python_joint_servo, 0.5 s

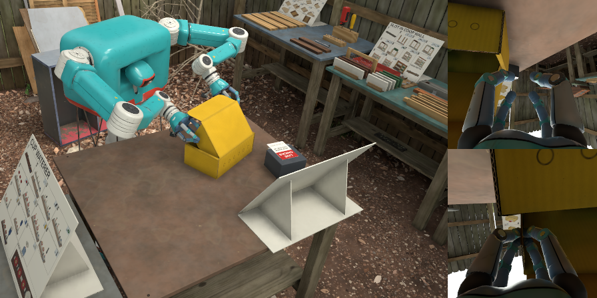R joints 76 31 -92 124 5 -111 72, 474 -97 888, 93 -11 -34, 34 61 72, 3, tips 0 -8 123, 8 0 122, 0 8 123, -8 0 123. L joints 74 57 -77 138 31 -91 56, 459 185 903, 75 2 -67, -50 67 -54, 37, tips 0 26 123, 25 0 123, 0 -25 123, -25 0 123. Torso joints 373. Base. Camera 1150 -1199 1706, -38 74 -55, 86 51 9
right.servo_j([1.333, 0.542, -1.598, 2.163, 0.080, -1.938, 1.254])
right.gripper.move(0.003)
right.move_thumb(0.000, -0.008, 0.123)
right.move_index(0.008, 0.000, 0.122)
right.move_middle(0.000, 0.008, 0.123)
right.move_ring(-0.008, 0.000, 0.123)
left.servo_j([1.290, 0.999, -1.335, 2.401, 0.547, -1.594, 0.976])
left.gripper.move(0.037)
left.move_thumb(0.000, 0.026, 0.123)
left.move_index(0.025, 0.000, 0.123)
left.move_middle(0.000, -0.025, 0.123)
left.move_ring(-0.025, 0.000, 0.123)
torso.move(0.373)
base.move(0.000, 0.000, 0.000)

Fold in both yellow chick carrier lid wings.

right.servo_j([1.332, 0.543, -1.597, 2.162, 0.079, -1.936, 1.256])
right.gripper.move(0.000)
right.move_thumb(0.000, 0.002, 0.117)
right.move_index(-0.004, 0.000, 0.114)
right.move_middle(-0.002, -0.007, 0.114)
right.move_ring(0.007, 0.000, 0.114)
left.servo_j([1.554, 1.031, -1.102, 2.081, 1.454, -1.588, 0.555])
left.gripper.move(0.064)
left.move_thumb(0.000, 0.041, 0.123)
left.move_index(0.042, 0.000, 0.123)
left.move_middle(0.000, -0.041, 0.123)
left.move_ring(-0.041, 0.000, 0.123)
